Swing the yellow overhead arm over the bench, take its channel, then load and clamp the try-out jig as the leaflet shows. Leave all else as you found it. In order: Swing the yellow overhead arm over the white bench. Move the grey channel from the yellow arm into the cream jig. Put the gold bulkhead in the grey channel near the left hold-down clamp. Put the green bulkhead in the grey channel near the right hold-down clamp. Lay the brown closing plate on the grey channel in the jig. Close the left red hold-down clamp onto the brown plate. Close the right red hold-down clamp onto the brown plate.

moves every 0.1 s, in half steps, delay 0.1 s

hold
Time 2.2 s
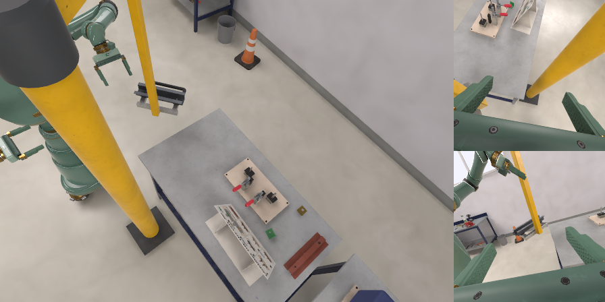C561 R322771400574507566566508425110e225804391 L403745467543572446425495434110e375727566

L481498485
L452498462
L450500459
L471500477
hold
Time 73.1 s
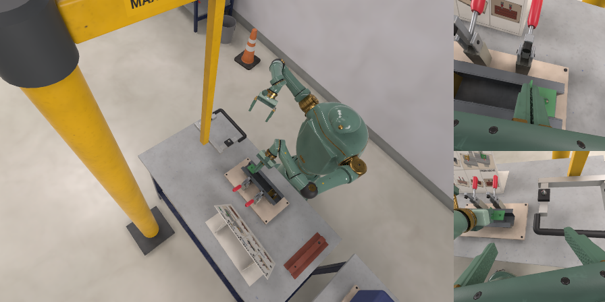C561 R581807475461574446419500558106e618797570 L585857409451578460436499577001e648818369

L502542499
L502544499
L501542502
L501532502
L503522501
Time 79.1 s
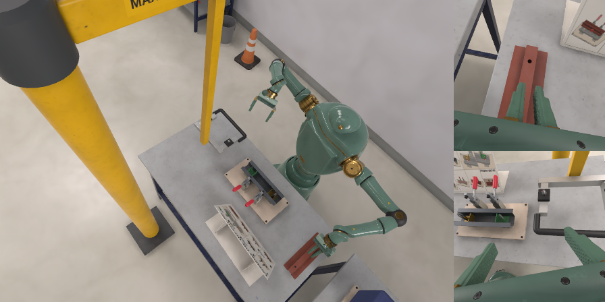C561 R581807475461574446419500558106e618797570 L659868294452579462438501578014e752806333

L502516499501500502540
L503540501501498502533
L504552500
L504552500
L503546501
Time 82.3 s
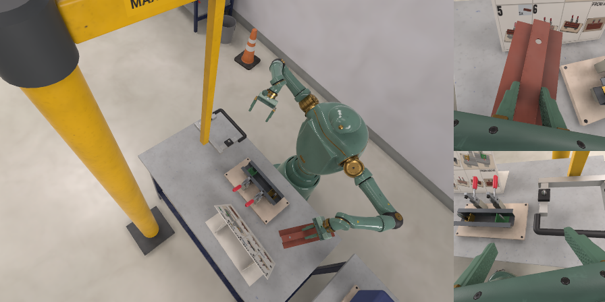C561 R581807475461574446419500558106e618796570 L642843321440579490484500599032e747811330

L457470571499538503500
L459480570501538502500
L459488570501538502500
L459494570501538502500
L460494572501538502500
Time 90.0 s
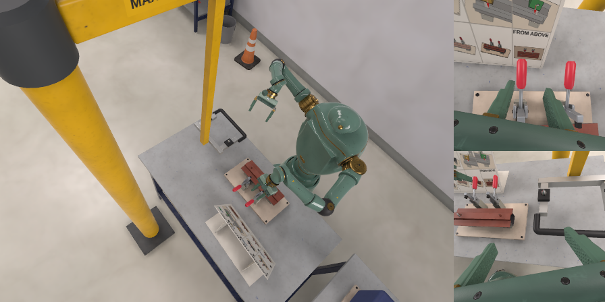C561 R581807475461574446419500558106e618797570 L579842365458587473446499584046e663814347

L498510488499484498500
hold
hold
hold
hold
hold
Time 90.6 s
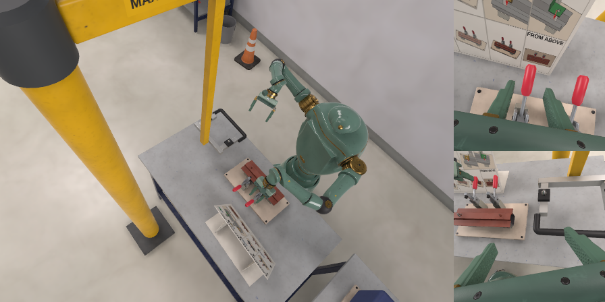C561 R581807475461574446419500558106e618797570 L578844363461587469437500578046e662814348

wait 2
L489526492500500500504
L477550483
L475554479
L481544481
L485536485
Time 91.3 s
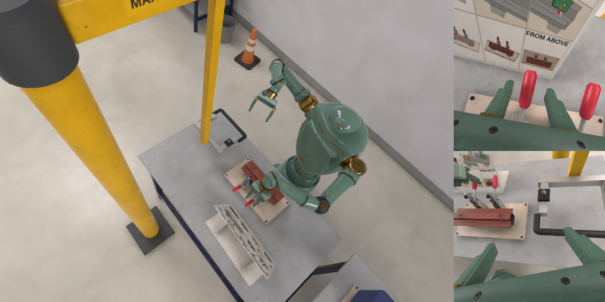C561 R581807475461574446419500558106e618797570 L573854359462587469437500578050e661820350

L488528491499500503500
L494516494
L498504496
hold
hold
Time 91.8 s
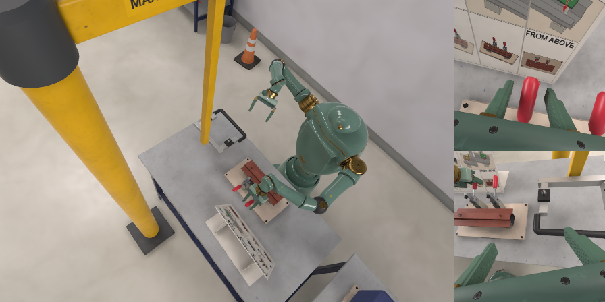C561 R581807475461574446419500558106e618797570 L572858358461587469437500578050e660822350

L501500502500498500460
L502500499500498500460
L502498499500500500460
L499498503500502500479
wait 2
L507474508493502508500
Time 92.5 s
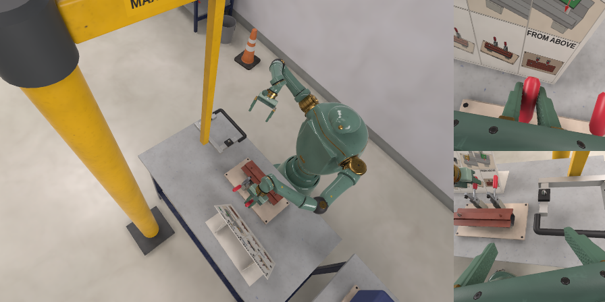C561 R581807475461574446419500558106e618797569 L572859358461587468436500577021e660823350

L515452515485502518500
L523440522482502521500
L529442528484502520500
L533452532484504520500
L537460534484502520500
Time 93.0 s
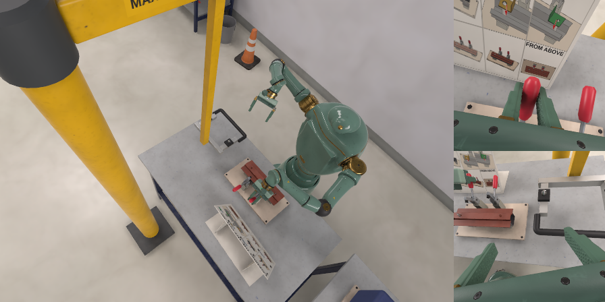C561 R581807475461574446419500558106e618797570 L577847361447573457436499577022e665820345

L541468537483502519500
L544474540485502518500
L544484540485502518500
L540492535486502517500
L534498529490502510500
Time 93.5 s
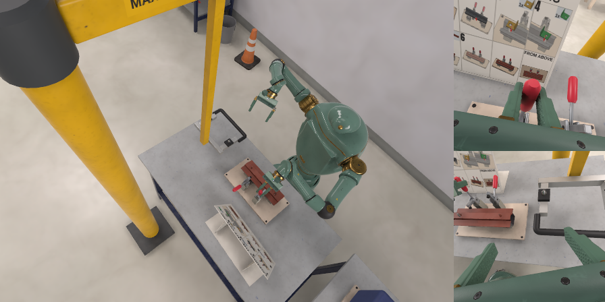C561 R581807475461574446419500558106e618797570 L587840370434553446436499577022e667820343

L527502524492502507500
L521504518496502505500
L515504515497502504500
L507502508498500501500
hold
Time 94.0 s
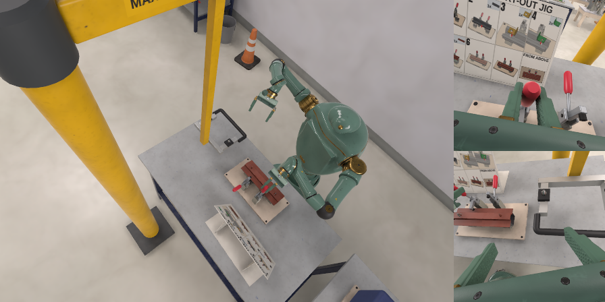C561 R581807475461574446419500558106e618797570 L592841374430545444437499578022e667821343

hold
hold
L501498502500500500500
hold
hold
hold
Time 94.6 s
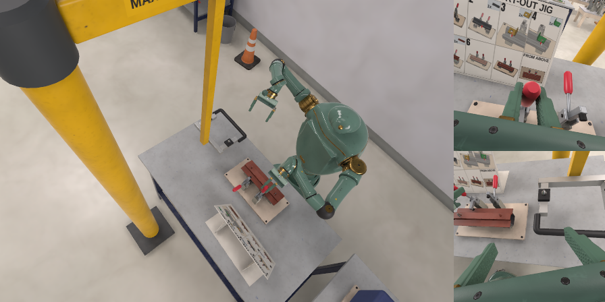C561 R581807475461574446419500558106e618797570 L592841374430544444437499577021e667821343

L501498502
hold
hold
hold
L501498502500500500529
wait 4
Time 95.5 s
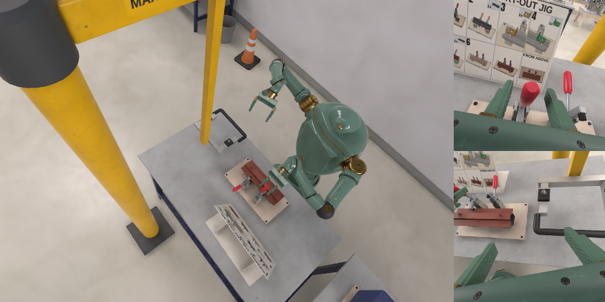C561 R581807475461574446419500558106e618797570 L592840374431544443437499577050e667821343

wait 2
L515494510
L535484526
L546474539
L546470539e487442509
L533478527e490434510
L516490512
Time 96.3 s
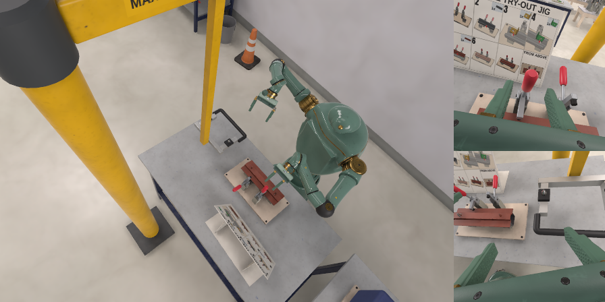C561 R581807475461574446419500558106e618797570 L601835382430544444437499578050e665811345

hold
hold
hold
L502494499499500498500
L496478493501498493500
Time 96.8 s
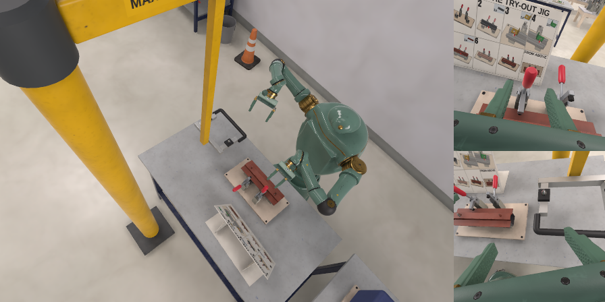C561 R581807475461574446419500558106e618797570 L602835382431545443437500577050e665810345

L490450485504494486500e505446504
L489420483507492480500e510418506
L498394492515494478500e519400510
L508384507521500480500e526404513
L514392517523504483500e527416515
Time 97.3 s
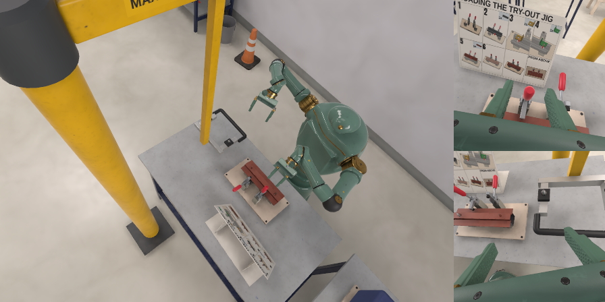C561 R581807475461574446419500558106e618797570 L600816380441559445434503575050e668790348

L515420519518506488500e525438512
L510454515511504496500
hold
L500498500
hold
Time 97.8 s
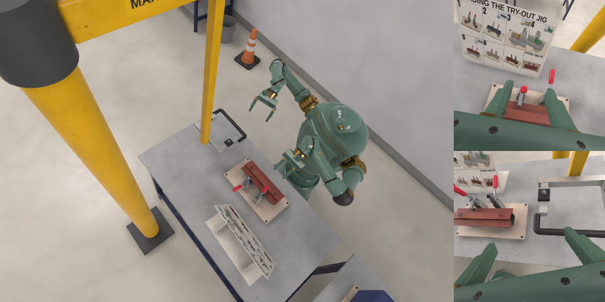C561 R581807475461574446419500558106e618797570 L603802383443569454437499577050e672781349

L500498500
L487512500501500497500
L457544501505500493500
L430570502508500489500
L421578502509502488500
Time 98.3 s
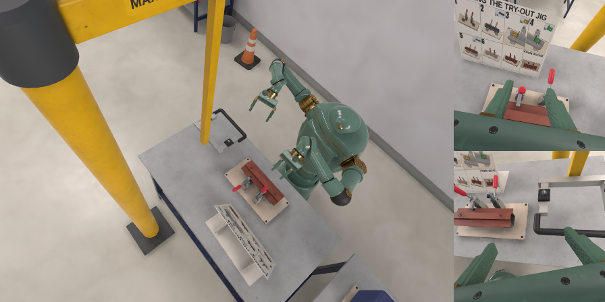C561 R582807476461574446419499558106e618797570 L597808383446572456436500577050e665788351

L424578503509502488500
L427576504510500490500
L424576503510500490500
L422578504510502490500
L424578503509502491500
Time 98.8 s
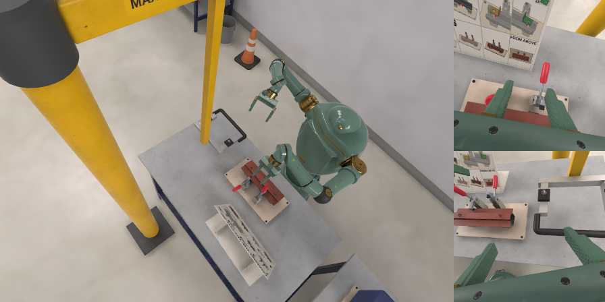C561 R581807475461574446419499558106e618797569 L574831384456582464437500577050e653805361

L424576503509500491500
L439562501507500492500
L469532501
hold
hold
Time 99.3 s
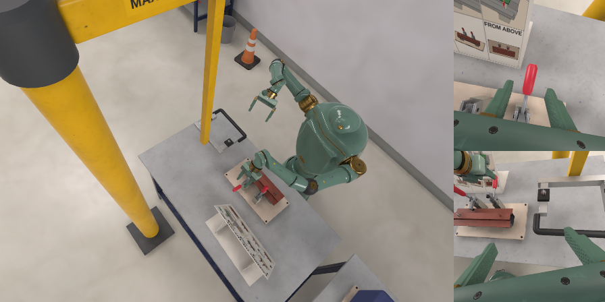C561 R581807476461574446419500558106e618797569 L561843384462587468437501577050e646812372

hold
hold
L486528492
L476554481503500501500
L473558480
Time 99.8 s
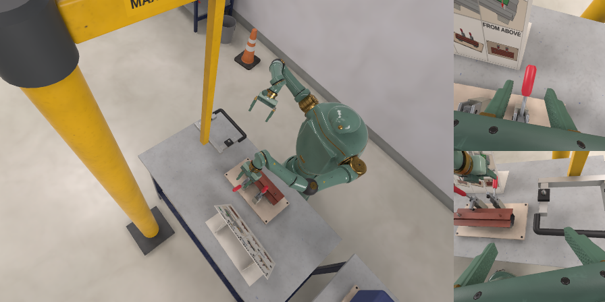C561 R581807476461574446419500558106e618797570 L559847383461587468437500577050e646815373

L477548483
L483538486
L488530491
L493516495
hold
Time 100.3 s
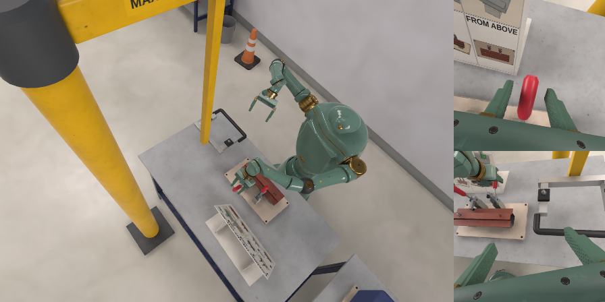C561 R581807475461574446419500558106e618797570 L554858379461587469437500577050e645819376

hold
L502498499
hold
hold
L500500500500500500460
L501500502500500500460
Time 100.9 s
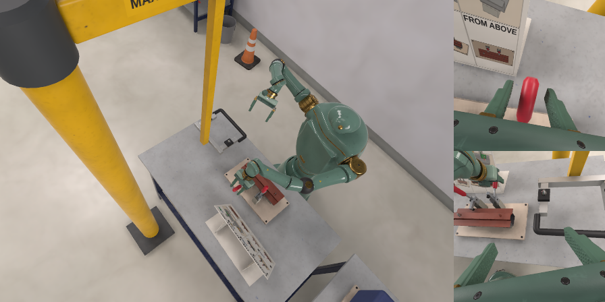C561 R581807475461574446419500558106e618797570 L554859379461587469437500578048e645819376

L503498501500500500460
L500498504501502502479
hold
hold
hold
hold
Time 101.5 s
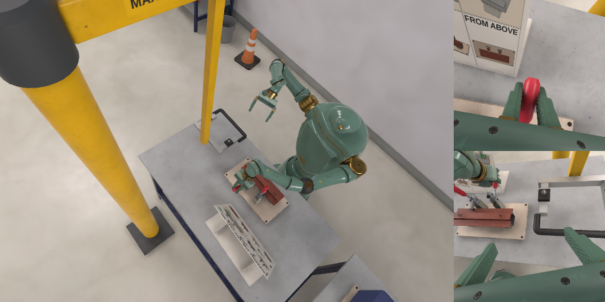C561 R581807475461574446419500558106e618797569 L554859379461587469437500577021e645819376

L508474510493502508500
L515452515485502518500
L524442523483502523500
L530444529484504520500
L534452534485504519500
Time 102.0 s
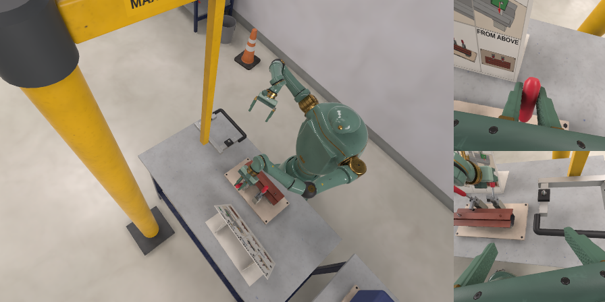C561 R581807475461574446419500558106e618797570 L558849382449575458436499577022e648818368

L538460536484504520500
L542470539483504519500
L544476540485502518500
L543486538485502515500
L540494535487502514500
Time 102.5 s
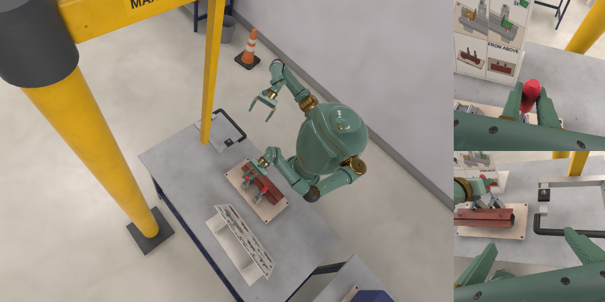C561 R581807475461574446419500558106e618797570 L568841390435555448437499578022e650817364

L532500530491502512500
L527502524493502508500
L519504519496500505500
L514504513497500504500
L509504509
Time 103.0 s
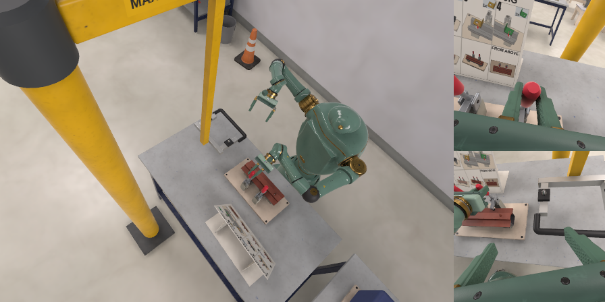C561 R581807475461574446419500558106e618797570 L574841395430544444437500578022e650819364

L507504508
hold
hold
L503498501500500500500
hold
hold
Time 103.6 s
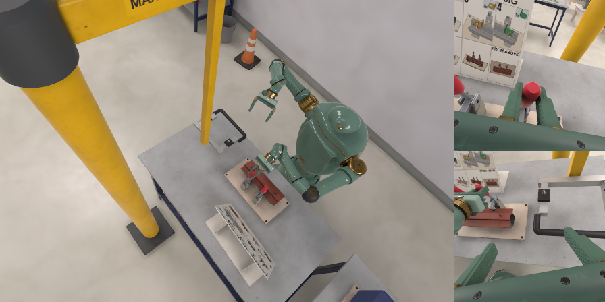C561 R581807475461574446419500558106e618797570 L574841395430544444437499578021e650819364

hold
L503498501
hold
hold
hold
L502498499500500500529
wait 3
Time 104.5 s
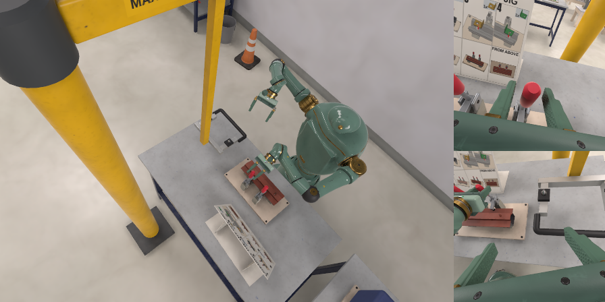C561 R581807475461574446419500558106e618797570 L574840395430544444437500578050e650819364

hold
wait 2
L518492515
L542480536
L551464543
L542448536e493438513
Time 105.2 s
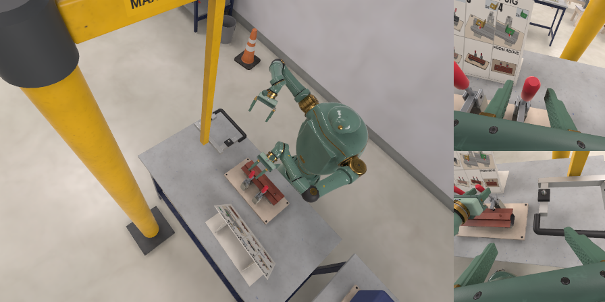C561 R581807475461574446419500558106e618797570 L580838400430544444438499578050e649818365

L526436522e498406513
L512426509e506402511
L505442502e507438505
L502470499e505470502
Le501492502
